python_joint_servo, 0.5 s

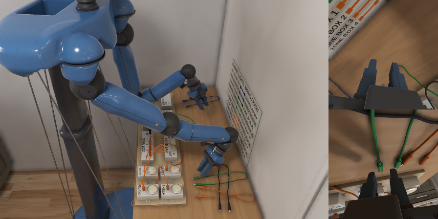R joints -23 44 29 -6 -108 2, 496 -64 46, -49 -33 -81, 40 -91 12, 25. L joints 9 1 127 2 -103 -51, 485 268 194, 42 2 -91, -62 -73 -31, 25. Torso joints 788. Base. Camera 429 -948 1059, -10 80 -60, 99 13 1
right.servo_j([-0.405, 0.770, 0.500, -0.113, -1.888, 0.026])
right.gripper.move(0.025)
left.servo_j([0.151, 0.013, 2.222, 0.040, -1.802, -0.885])
left.gripper.move(0.025)
torso.move(0.788)
base.move(0.000, 0.000, 0.000)

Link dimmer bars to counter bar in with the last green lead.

right.servo_j([-0.342, 0.770, 0.494, 0.009, -1.874, 0.023])
left.servo_j([0.150, 0.014, 2.222, 0.039, -1.802, -0.884])
